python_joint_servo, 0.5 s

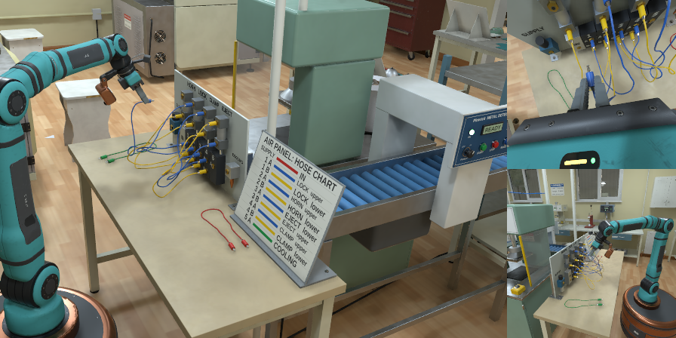R joints -24 -6 99 -21 67 -131, 648 177 296, 45 -17 -88, -35 -94 0, 12. Camera -536 -1411 984, 68 59 -44, 68 -73 5
arm.servo_j([-0.414, -0.109, 1.729, -0.370, 1.174, -2.287])
arm.gripper.move(0.012)

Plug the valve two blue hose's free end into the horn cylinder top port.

arm.servo_j([-0.346, 0.050, 1.580, -0.329, 1.115, -2.407])
arm.gripper.move(0.000)
